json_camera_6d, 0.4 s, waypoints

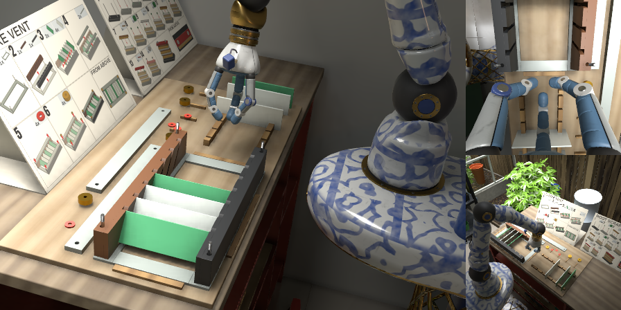R -9 -83 1293, -19 95 23, -70 -30 64, 22, tips 0 -19 146, 17 10 147, -17 9 146. Camera 707, 9 -85 -51
{"arm": {"position": [-0.009, -0.083, 1.293], "rotation": [-0.683, 0.034, -0.730, -0.705, -0.296, 0.645], "gripper": 0.022, "thumb": [0.000, -0.019, 0.146], "index": [0.017, 0.010, 0.147], "middle": [-0.017, 0.009, 0.146]}}

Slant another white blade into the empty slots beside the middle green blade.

{"arm": {"position": [0.040, -0.153, 1.431], "rotation": [-0.719, 0.273, -0.639, -0.687, -0.417, 0.595], "gripper": 0.023, "thumb": [0.000, -0.019, 0.146], "index": [0.017, 0.009, 0.147], "middle": [-0.017, 0.009, 0.146]}}
